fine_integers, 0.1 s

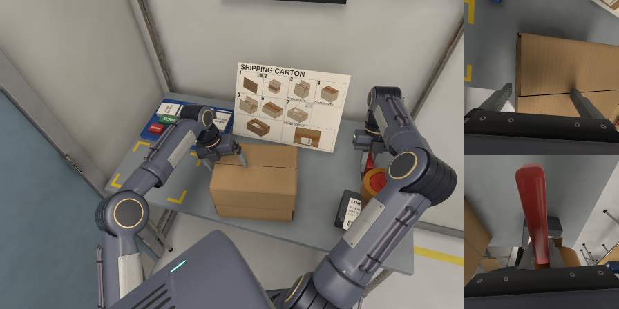R 356 -563 1033, -34 19 -92, -49 -87 0, 22. L 535 -162 1055, -13 -23 -96, -45 -85 26, 109. Base. Camera -13 -60 1832, 59 -13 -79, -35 -93 -10
35628,-56255,103293,-28836,7594,5906,2186,53502,-16241,105485,27962,-6985,-1039,10922,0,0,0

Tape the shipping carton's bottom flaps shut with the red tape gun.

35654,-56201,103419,-28812,7595,6047,22,54318,-16674,105204,28069,-7010,-948,10900,-588,379,2
